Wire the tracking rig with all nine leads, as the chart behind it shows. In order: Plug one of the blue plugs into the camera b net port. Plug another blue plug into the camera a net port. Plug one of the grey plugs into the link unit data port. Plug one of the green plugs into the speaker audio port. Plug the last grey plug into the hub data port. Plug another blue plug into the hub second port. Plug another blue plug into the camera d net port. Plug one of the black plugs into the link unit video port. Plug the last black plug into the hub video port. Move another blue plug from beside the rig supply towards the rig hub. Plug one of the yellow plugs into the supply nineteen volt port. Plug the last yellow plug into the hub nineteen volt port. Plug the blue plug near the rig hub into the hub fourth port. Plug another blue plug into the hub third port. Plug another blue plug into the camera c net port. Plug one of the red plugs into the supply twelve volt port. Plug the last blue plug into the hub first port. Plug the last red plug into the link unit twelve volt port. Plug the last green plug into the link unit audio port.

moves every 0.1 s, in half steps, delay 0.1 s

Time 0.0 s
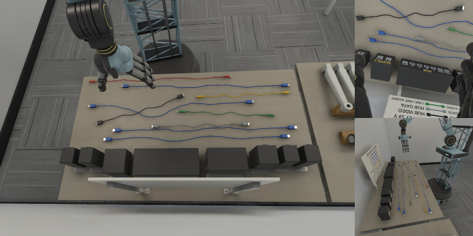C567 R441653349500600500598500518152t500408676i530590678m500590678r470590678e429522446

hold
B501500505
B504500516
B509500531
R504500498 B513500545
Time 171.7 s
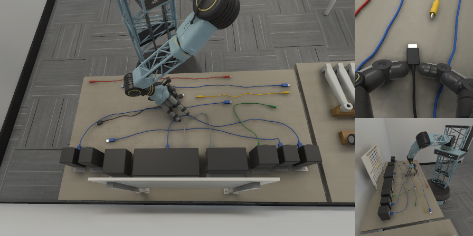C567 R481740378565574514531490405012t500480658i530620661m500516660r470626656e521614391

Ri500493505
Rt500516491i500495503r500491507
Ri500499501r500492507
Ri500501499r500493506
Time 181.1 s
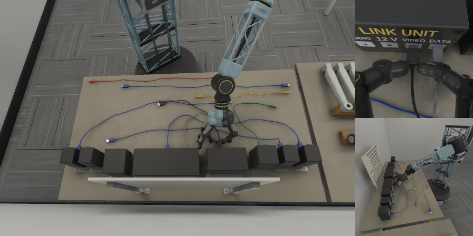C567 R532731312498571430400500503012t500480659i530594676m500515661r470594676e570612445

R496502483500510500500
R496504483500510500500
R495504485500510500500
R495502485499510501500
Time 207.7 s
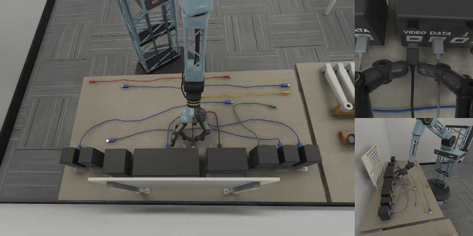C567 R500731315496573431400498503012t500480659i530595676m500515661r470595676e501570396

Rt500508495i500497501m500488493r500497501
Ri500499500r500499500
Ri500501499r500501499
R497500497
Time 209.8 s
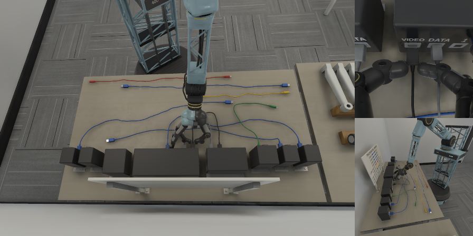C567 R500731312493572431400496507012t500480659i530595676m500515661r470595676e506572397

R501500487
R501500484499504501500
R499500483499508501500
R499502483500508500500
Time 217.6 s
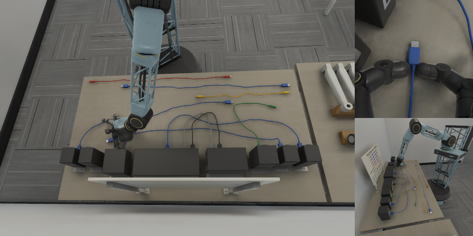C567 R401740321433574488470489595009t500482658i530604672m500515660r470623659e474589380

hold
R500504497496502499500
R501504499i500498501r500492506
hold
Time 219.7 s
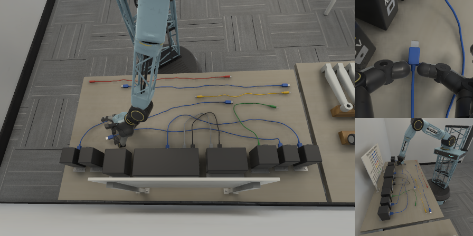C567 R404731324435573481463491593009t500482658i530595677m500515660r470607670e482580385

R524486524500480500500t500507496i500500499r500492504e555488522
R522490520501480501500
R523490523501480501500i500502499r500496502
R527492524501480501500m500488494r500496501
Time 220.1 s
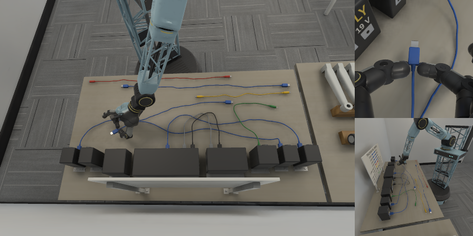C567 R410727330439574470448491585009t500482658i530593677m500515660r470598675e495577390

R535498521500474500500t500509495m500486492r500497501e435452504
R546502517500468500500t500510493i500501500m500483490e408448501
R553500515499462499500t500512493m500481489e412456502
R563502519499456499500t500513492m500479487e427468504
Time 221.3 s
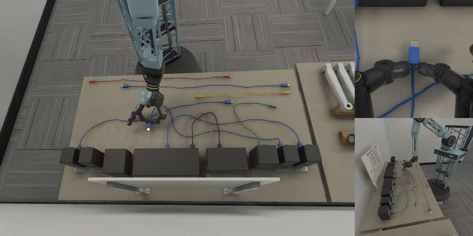C567 R449735339484574434401490512009t500483658i530595676m500515661r470595676e468570387

R504530496m500474482
R498526496500498494500
Rr500494503
hold
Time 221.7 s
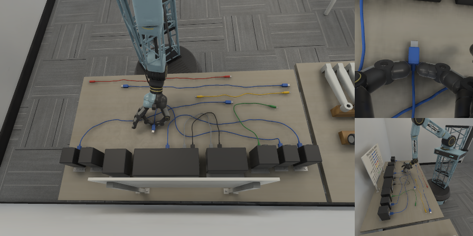C567 R451738338483574434401486510009t500483658i530595676m500515661r470603672e472572387

hold
Rt500515491i500502499m500475484r500497502
Rt500509494i500512494m500485490r500502499
Rt500499498i500523486m500499496r500512493
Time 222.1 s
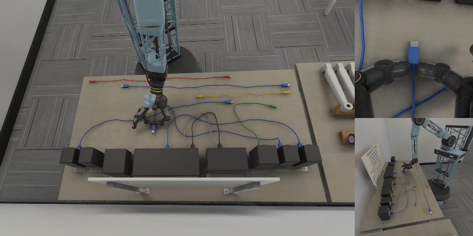C567 R451738338483574435402486510009t500482658i530595676m500515661r470603671e473572387

Rt500495500i500522486m500506499r500516490
Rt500494500i500516489m500507499r500516489
Ri500510492r500513490
Rt500498500i500507495m500503500r500511491
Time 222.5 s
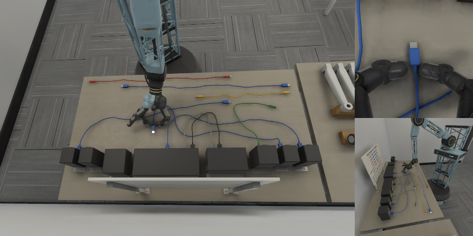C567 R451739338485574434401488509019t500478658i530621660m500520660r470622659e469573386

R497504500r500508493
Rm500499500
Rm500499500r500501499
Rr500499501
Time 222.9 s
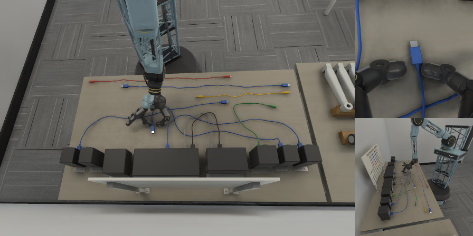C567 R450740338487574434401490509020t500477658i530624657m500521660r470630652e467574385

Rr500498502
Rr500497503
Rr500496504
Rr500495504
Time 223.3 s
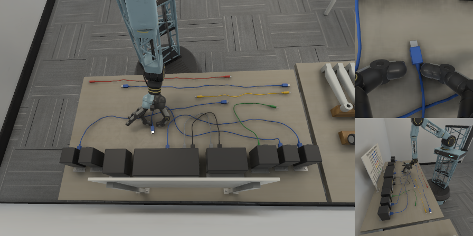C567 R450740338487574434401490509020t500477658i530624657m500520660r470629653e467573385

R501492501t500503500m500498500
R504476504t500502499i500499501m500497499r500495505
R519458512499506499500t500501500i500501500m500500501r500498502
R543442527501520499500m500499500r500499501e569442543
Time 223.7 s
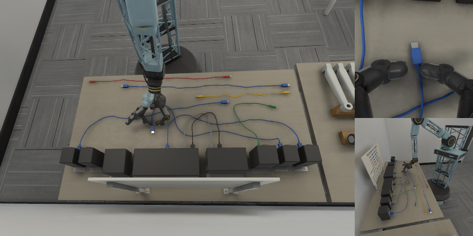C567 R451736339486574434401491510017t500479657i530624657m500519659r470625656e467571387

R560436535501532499500t500503499i500496503m500494498r500496503e602434556
R560442535501538501500t500501500i500499500m500499500r500502498e605442559
R553450531503538500500i500502498r500503497e601452561
R550462528503536500500i500505496r500503497e595464558
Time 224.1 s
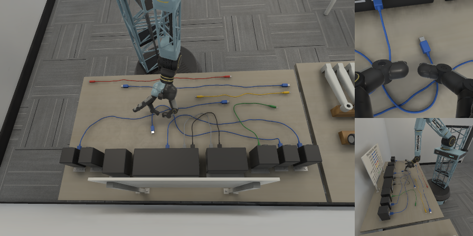C567 R462723346473574439406492532013t500480657i530619662m500516659r470619662e484558397

R550474528501534501500r500503497
R548482527501534501500i500504496r500503497
R550486525503534500500i500502498r500507494
R551492527501532499500i500501499e551498530
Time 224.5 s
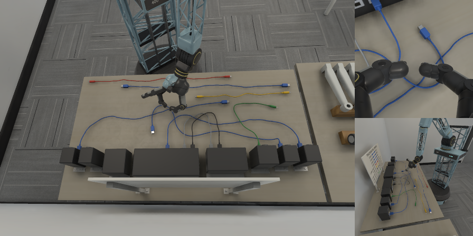C567 R472718353459575448417492555015t500480658i530624657m500518660r470617663e502552409

R551500527500532500500e516504506
R551502527501536501500e488508487
R561502533503542500500e467514471
R572502540503546500500e474520469
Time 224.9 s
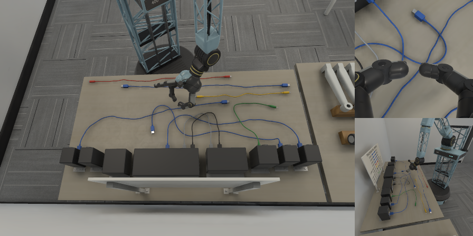C567 R484717359448576461434493574015t500480657i530625657m500518660r470624658e507552411

R578502542503550500500e500526479
R579506544501552499500e517532483
R581520545501550499500
R579534541503548500500
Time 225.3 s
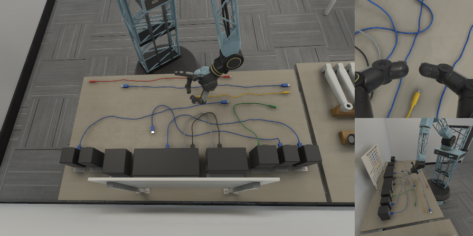C567 R500718369438577483465493593015t500480657i530625657m500518660r470624658e506557406

R573542538503544500500
R564542533501534499500
R547534526501522499500
R529522515501514499500
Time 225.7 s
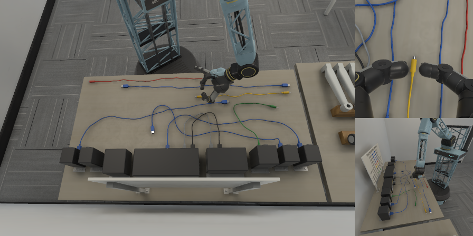C567 R515726378436577502493492599015t500480657i530625657m500518660r470624658e512569402

R515510508
hold
hold
hold
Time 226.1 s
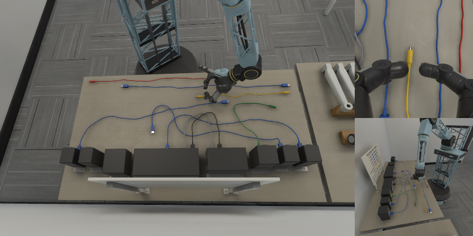C567 R518728379437577505497492600015t500480657i530625657m500518660r470624658e514573401

R496508499501500501500
R491518498500502503500
R486532495500502506500
R483542495502502507500
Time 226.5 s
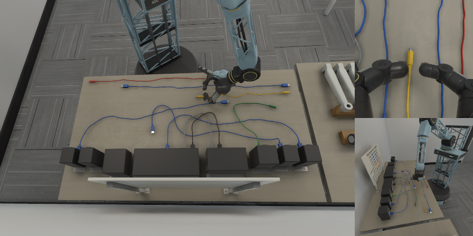C567 R516732379435576506498491600015t500480657i530625657m500518660r470624658e515577399

R486544498
R490538499500500503500
R496526499
R500516500
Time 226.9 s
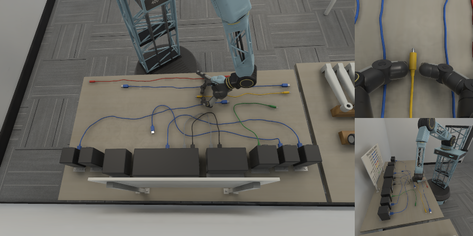C567 R514740378433574507499490600015t500480657i530625657m500518660r470624658e517583397

R500508500r500498501
Rt500503500m500497500r500499500
Rt500504501m500495500
Rr500501500
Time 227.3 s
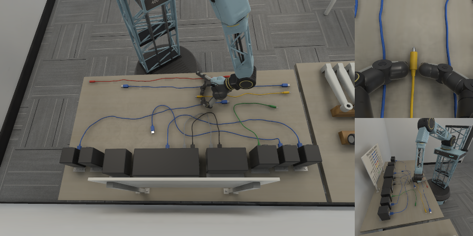C567 R514740378433574508499489599011t500481657i530625657m500516660r470624657e516585396

R500506503t500504500m500495500
Rt500504500m500495500
Rm500495500
Rt500499500m500499500
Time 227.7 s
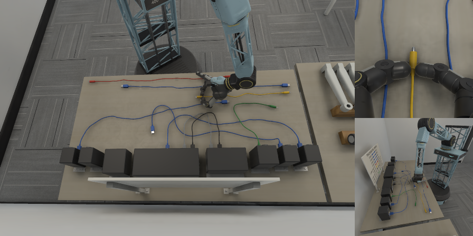C567 R514740378433574507499490600005t500484658i530625657m500512660r470626656e517585396

Rt500503498i500497502m500494496r500496503
R499506501t500504498i500495505m500493496r500494505
Rt500505498i500493506m500492496
Ri500493505
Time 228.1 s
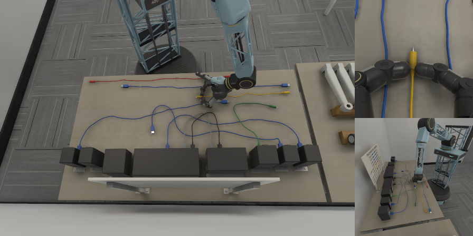C567 R514740378433574507499490600005t500483657i530622660m500511660r470625656e517585396

Ri500495504m500491495r500494505
R499504501t500506497i500495504m500490494
Rt500507497i500495503m500489494r500493506
hold
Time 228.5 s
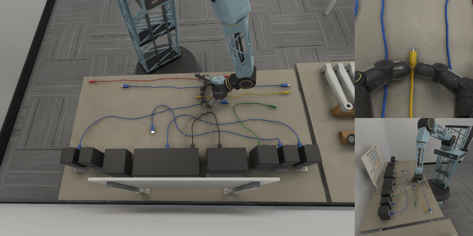C567 R514740378433574507499490599005t500483657i530613666m500511660r470624657e516585396

Rt500508496i500497502m500488493r500493506
Ri500498502m500487493
R500502500
R500498500t500509496i500496502m500486492r500492506
R499494501t500510495i500498501m500485491
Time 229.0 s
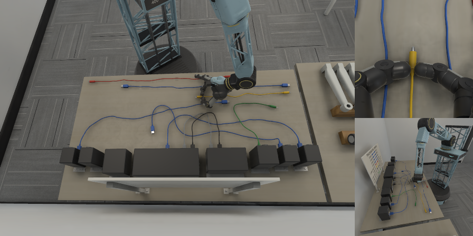C567 R514740378433574507499490599004t500483658i530610668m500511660r470624658e516585396

R499488501t500511494i500497501m500484490r500492506
R497480500i500498501m500483489r500493505
R493470499499498501500t500512494i500497502m500482489r500494505
R470466500500494500500i500495503r500494505
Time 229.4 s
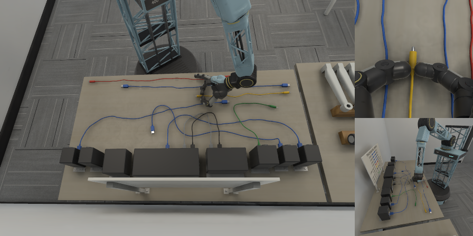C567 R514738378433574507499490600004t500484658i530606670m500511661r470616664e516582397

R434466502500486500500t500509495i500492504m500486492r500492505
R404468506500478500500t500508496i500492504m500487493r500492505
R393470506501474499500i500494503r500492505
R388476505501470499500t500509495i500496502m500485491r500492504
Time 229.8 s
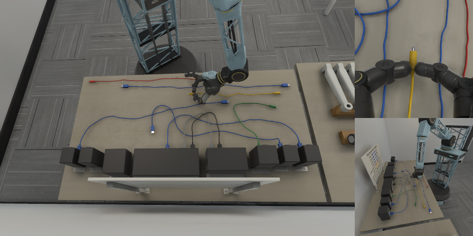C567 R500731379433574500489490599004t500484658i530599674m500511661r470607669e511572400

R385482502500468500500t500511494m500483489r500492504
R387486501501468501500t500512492m500480487r500492504
R388490499503466500500t500514491m500478485
R392494498501468499500t500515490m500476483
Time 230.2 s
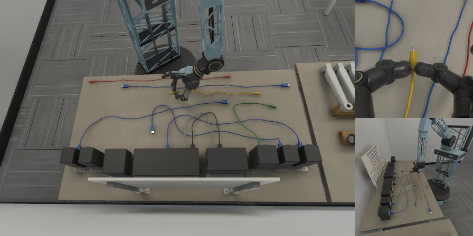C567 R475726379435574485466489593004t500484659i530595676m500511661r470598674e504561403

R404494497500472500500m500475483e493488505
R411496498500474500500t500516490e490496499
R411496498500474500500e468498488
R406496497500476500500e442500478
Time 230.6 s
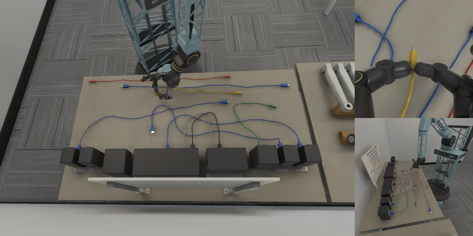C567 R454725378440575472446488583004t500484659i530595676m500511661r470595676e501558403

R404496497500476500500e422500473
R399496496500478500500e405500472
R400494483500480500500
R412496454500480500500
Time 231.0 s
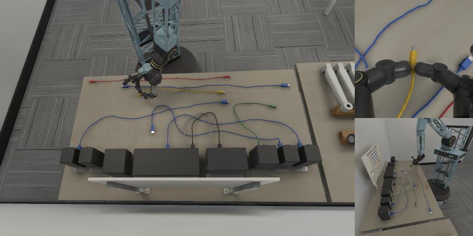C567 R432724377446575462432488572004t500484659i530595676m500511661r470595676e484558398

R421496430500476500500
R423496418499472499500
R421496414499468499500
R424496411499466499500
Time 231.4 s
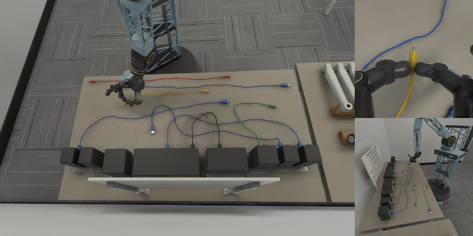C567 R414724363454576454420487559004t500484659i530595676m500511661r470595676e464557395

R446498407499464499500
R483502396499464499500
R509506388499466499500e465518491
R522510385499470499500e477524487
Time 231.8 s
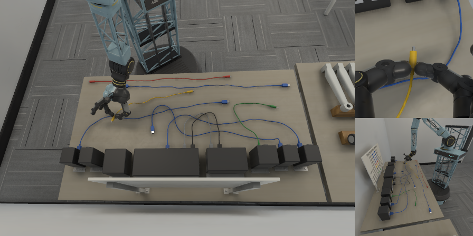C567 R404724342467576443408487536004t500484659i530595676m500511661r470595676e446558395

R521516395499474499500
R513526416499482499500
R509532439499490499500
R508528461
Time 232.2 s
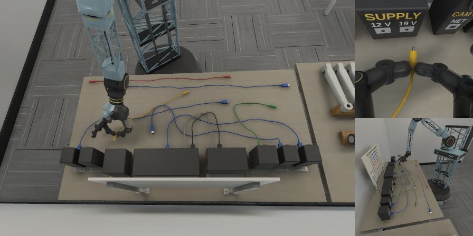C567 R407729319479576438402487518004t500484659i530595676m500511661r470595676e441567390

R503518479
R502506486t500515490i500499501m500477484r500499500
R501502490t500512492i500497501m500482488r500497501
R502500494t500508494i500496502m500487492r500496502
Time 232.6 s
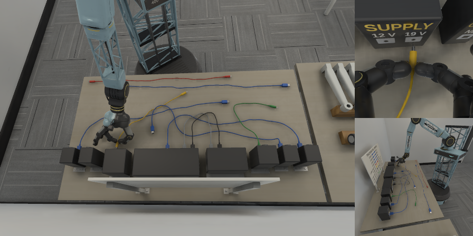C567 R408732315480576438402488517004t500484659i530595676m500511661r470595676e440570388

R501498499t500508495i500498501r500499501
R500498500
Ri500502499r500502499
hold
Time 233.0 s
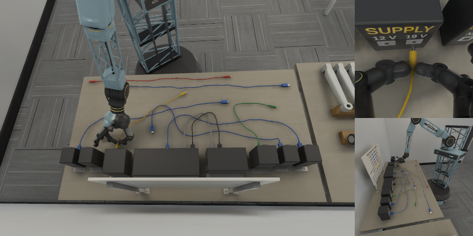C567 R408732314480576438402488517004t500484659i530592678m500511661r470593677e440570388

R500498497499498501500
R497496495497498500500
R497496495497500500500
R497498495
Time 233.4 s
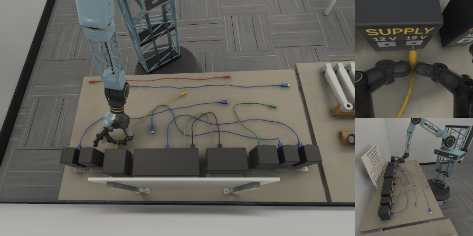C567 R408731313480575437402488516004t500484659i530594677m500511661r470594677e440570388

R500500494
R500500494
R501500496
R500500497
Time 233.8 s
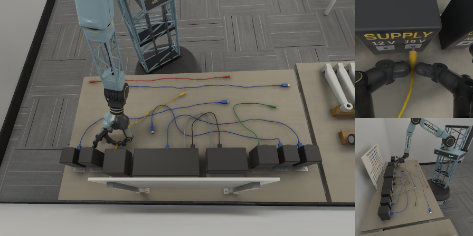C567 R407731312480574436402488516004t500484659i530594677m500511661r470594677e440570388

R497500495t500509494r500501500
R495500493t500510493m500484490
R494498492t500512492m500482488
R492498491t500513492m500480487
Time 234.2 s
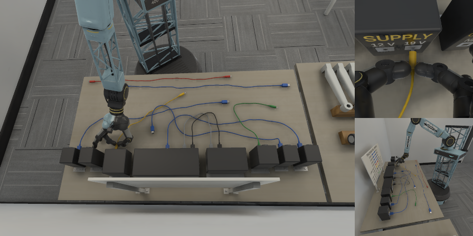C567 R407731311480575436402488516004t500484659i530594677m500511661r470595676e440571388

R492498488t500515491m500478485
R496500486t500516490m500475483
R496498483m500475482
R496498480
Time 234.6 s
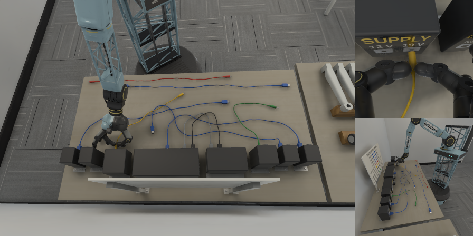C567 R407732311480575437402488516004t500484658i530594677m500511661r470595676e439571388

R496500480
R496500480
R497500492
R499498499
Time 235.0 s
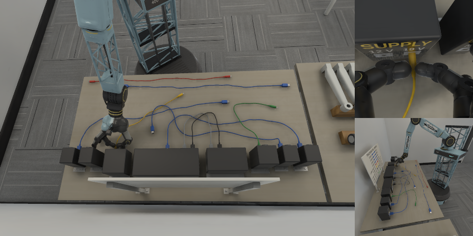C567 R407731309480575437402488516004t500484658i530595676m500511662r470595676e439571388

R497498500
R497500500
hold
hold
Rt500509495m500484490
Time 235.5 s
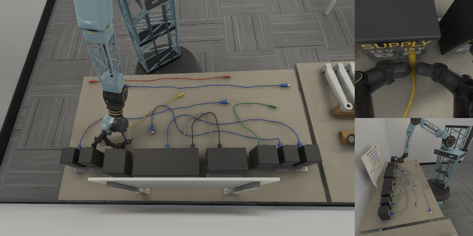C567 R407731309480574436402488517004t500484658i530594676m500511662r470595676e439571388

Rt500502499m500497498
Rt500499500m500501500
hold
Rt500498500m500502500
Rm500502500
R500500500t500495500m500505500
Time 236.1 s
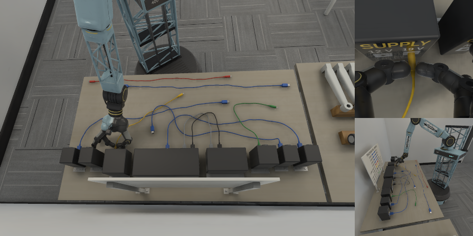C567 R406731309480574436402488517007t500483658i530594676m500513662r470595676e439571388

Rt500494500i500507497m500507499r500513493
Rt500497500i500524486m500505499r500518490
Ri500522487r500519489
Rt500501500i500518488r500516489
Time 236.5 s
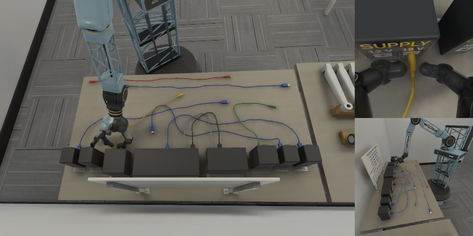C567 R406731309480574436402488517017t500478658i530608669m500518661r470608669e439571388

Ri500511491r500511491
R500496506i500508494
R500486521r500505496
R502472540500494500500i500502498r500503497
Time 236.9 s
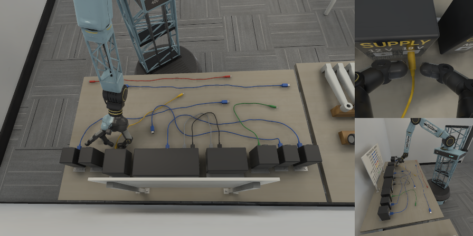C567 R406731310480574436402488516016t500479658i530624658m500519661r470618663e439571388

R509456556500480500500r500506494e463446539
R521452564500466500500i500502498r500505496e442442550
R540462560500456497500i500504496r500505496e432452549
R557474551500450497500m500499500r500505496
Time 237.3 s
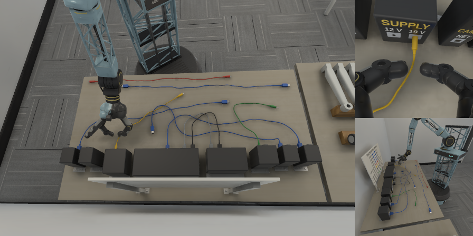C567 R410722322491574434401487499016t500479658i530621660m500519661r470620661e432561395

R561482546500446497500r500504496
R559482545500446497500r500502498
R555484544500446497500i500505496r500503498
R553490542503446497500r500504496
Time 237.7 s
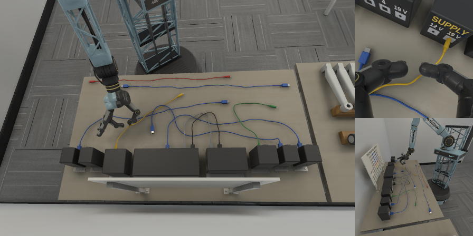C567 R425717334520574436411487457015t500479658i530622659m500518661r470623659e417554405

R553498539503444497500i500503497r500502498
R552504538501444496500e451512516
R552510538501446496500i500499500e466516505
R550512540501446499500
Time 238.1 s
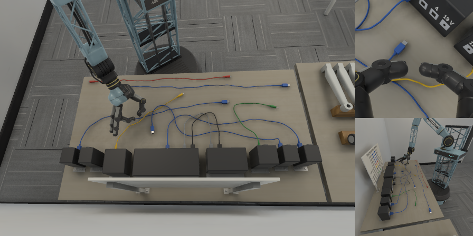C567 R435717341541575447431488429015t500479658i530625656m500518661r470625657e409554409

R550512540501446499500
R550512540503446497500i500501500
R553514539503446497500i500500501
R553512539501446499500i500500501
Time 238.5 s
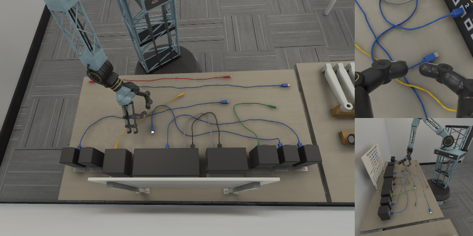C567 R447720351559574468464488407015t500479658i530626656m500518661r470625657e409557407

R552512541501446499500
R553514542503446500500e545518468
R556516542503446500500i500501499e549518466
R558516543503446500500e555520466
